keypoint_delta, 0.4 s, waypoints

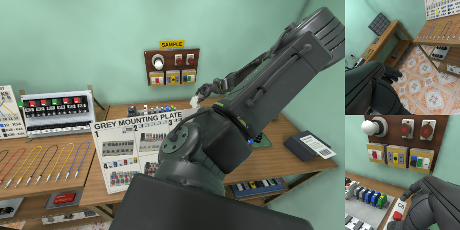R 134 411 572, -61 79 -10, -16 0 99, 26, tips 14 12 105, 14 63 105, 6 38 53, -8 36 47, -18 34 43. L -507 245 -214, 0 100 0, 97 0 -26, 81, tips 13 10 103, 18 -89 104, 3 -90 105, -11 -90 102, -24 -88 86. Base. Head -75 43. Camera 1407, 0 68 73, 100 0 0

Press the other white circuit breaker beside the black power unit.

R333496529504507520510507490t502528493i502474492m500500500r500500500l500500500 L500500500499500500499500500 B500500500
